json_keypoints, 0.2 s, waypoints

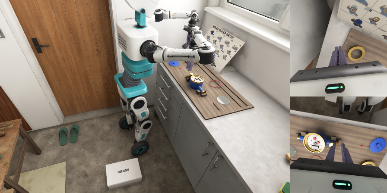R 383 -219 1021, -1 -1 -100, 13 99 -1, 23. L 610 107 1039, 0 0 -100, 38 -93 -1, 3. Base. Camera -406 -1061 1719, 33 66 -67, 90 -43 2
{"right": {"points": [383.6, -217.6, 1140.8, 380.1, -240.4, 1021.1, 385.6, -197.9, 1020.5]}, "left": {"points": [610.6, 106.8, 1159.1, 614.5, 96.7, 1039.1, 605.7, 118.1, 1039.2]}, "base": [0.0, 0.0, 0.000]}

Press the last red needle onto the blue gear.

{"right": {"points": [396.3, -159.6, 1125.2, 388.7, -179.9, 1005.3, 402.6, -139.3, 1005.2]}, "left": {"points": [610.6, 106.8, 1158.9, 615.2, 95.0, 1038.8, 605.1, 119.6, 1039.0]}, "base": [-0.1, 0.0, 0.000]}
